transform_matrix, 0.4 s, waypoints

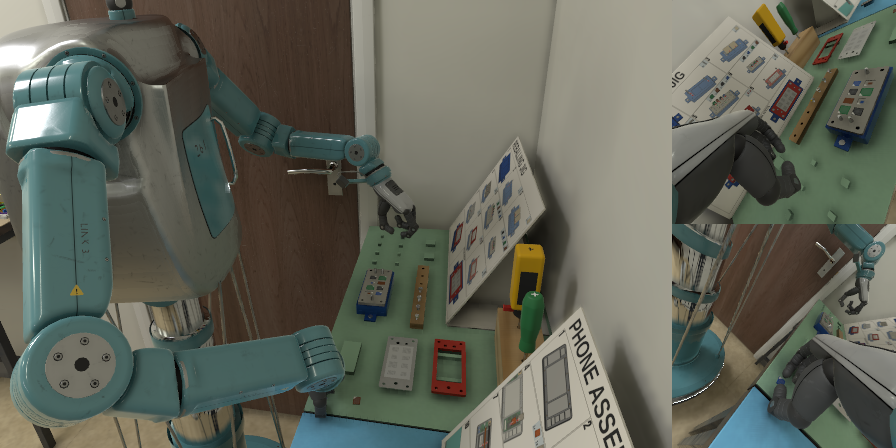R 295 -227 -4, 0 1 -100, 18 98 1, 5, tips 18 32 107, 18 62 108, 6 43 74. L 482 200 71, 1 0 -100, -77 64 0, 8, tips 18 -31 106, 18 -64 108, 6 -43 74. Base. Camera 328 -820 624, 1 89 -45, 100 -4 -6
right matrix: -0.984 0.180 0.002 0.295 0.180 0.984 0.014 -0.227 0.001 0.014 -1.000 -0.004; gripper: 0.005; thumb: 0.018 0.032 0.107; index: 0.018 0.062 0.108; middle: 0.006 0.043 0.074
left matrix: -0.641 -0.767 0.005 0.482 -0.767 0.641 0.000 0.200 -0.004 -0.004 -1.000 0.071; gripper: 0.008; thumb: 0.018 -0.031 0.106; index: 0.018 -0.064 0.108; middle: 0.006 -0.043 0.074
base: 0.000 0.000 0.000

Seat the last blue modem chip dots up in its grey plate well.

right gripper: 0.000; thumb: 0.018 0.034 0.106; index: 0.019 0.056 0.107; middle: 0.006 0.044 0.074
left thumb: 0.018 -0.030 0.106; index: 0.017 -0.064 0.108
